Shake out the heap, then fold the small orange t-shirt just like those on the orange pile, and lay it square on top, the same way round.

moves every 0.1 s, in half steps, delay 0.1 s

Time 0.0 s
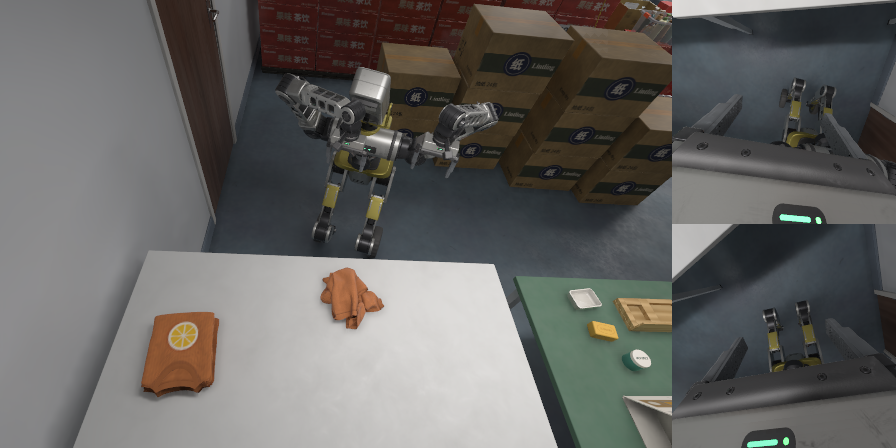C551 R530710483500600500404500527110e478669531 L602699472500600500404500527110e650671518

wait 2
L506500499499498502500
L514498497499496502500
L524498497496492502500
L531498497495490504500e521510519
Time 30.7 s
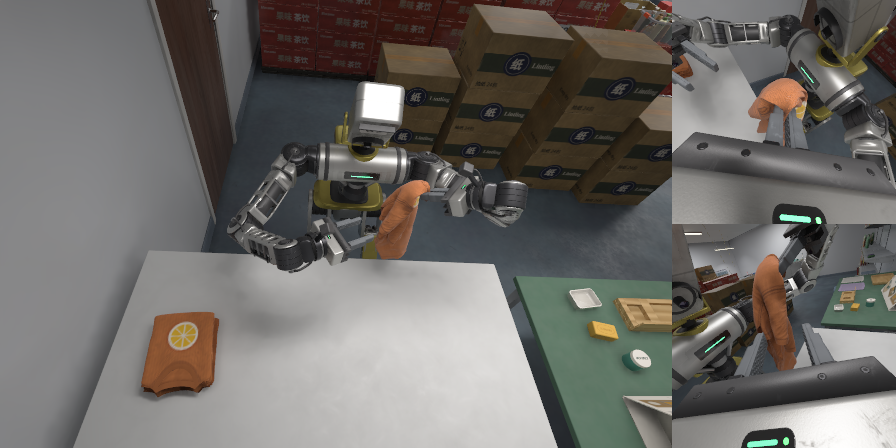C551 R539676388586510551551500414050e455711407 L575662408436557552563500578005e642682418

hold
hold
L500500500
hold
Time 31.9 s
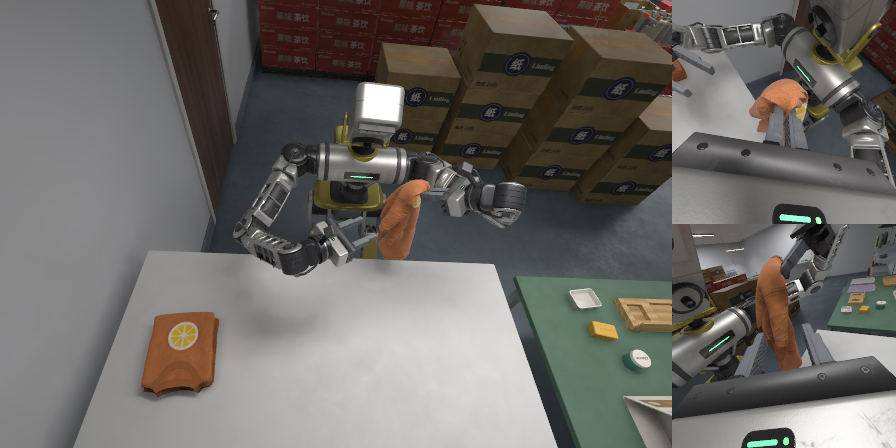C551 R540676388584509554554500416050e459713405 L575662408438557553565500576005e641682417

hold
hold
hold
hold
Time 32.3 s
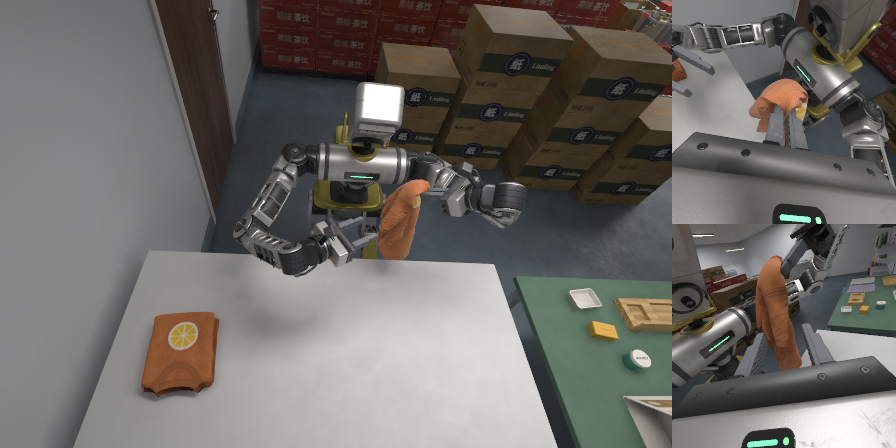C551 R540676388584509554554500416050e459713405 L575662408438557553565500576005e641682417

hold
hold
hold
hold
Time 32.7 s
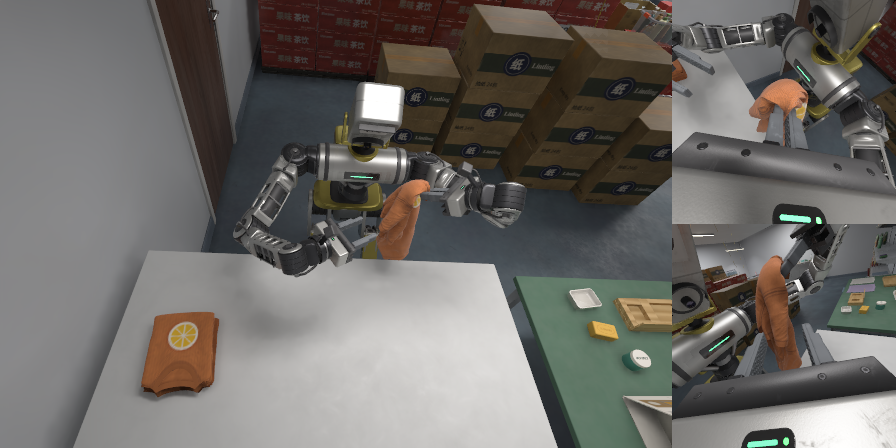C551 R540676388584509554554500416050e459713405 L575662408438557553565500576005e641682417

hold
hold
R513498502502488497497
R528498502507476493500
R538496502508470491500
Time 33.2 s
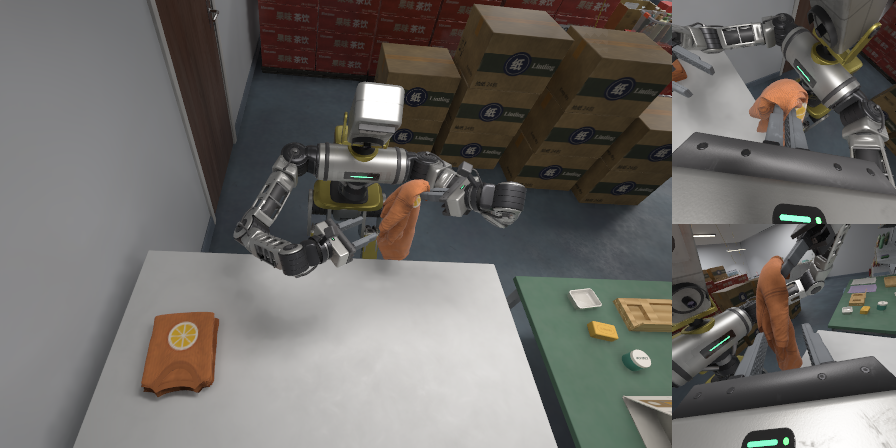C551 R540675388582508557557500418047e461713405 L574662409438557553565500576005e641682417

R540494506508472491497
R541494507507472493500
R541496507507472493500
R540494509508472491500
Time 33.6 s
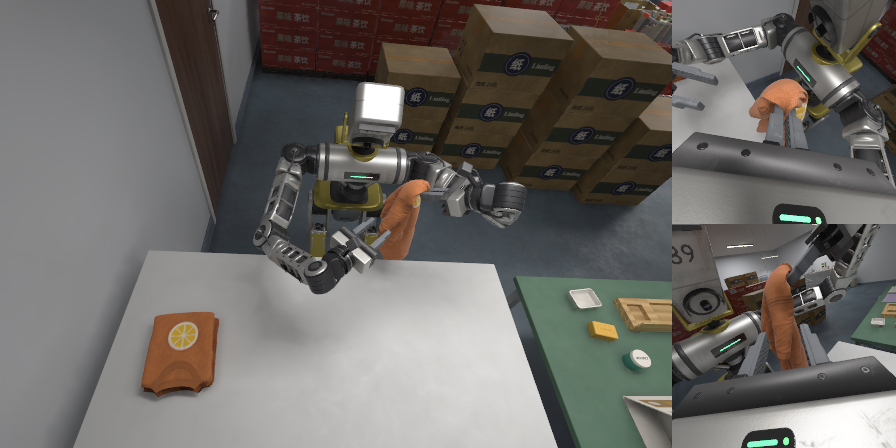C551 R549674389568499573573501432044e477711400 L575662409438557553565500576005e641682417

R538496509508474491500
R534496514506480495500e560492501
R531494519504486498497e547498503
R529494525503488499497e534500504
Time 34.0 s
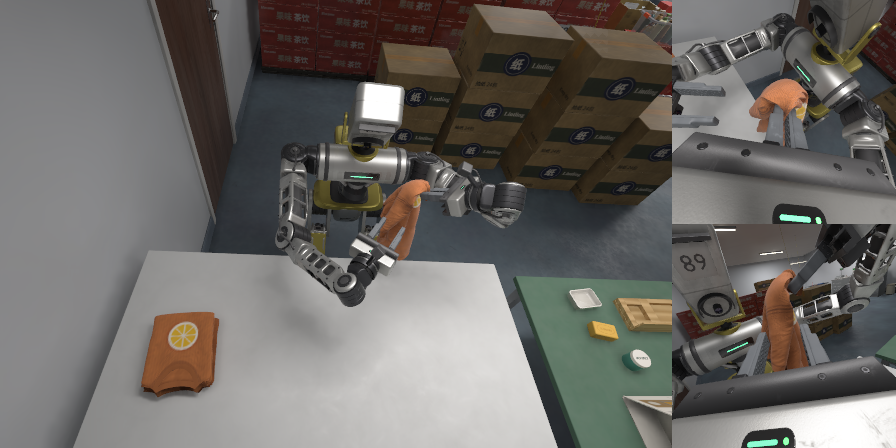C551 R557673391552491585585500447044e492708400 L575662408438557554565500576005e641682417

R528494529503490499500
R527494531504490498500
R524496532504488498500
R519496528502488497500
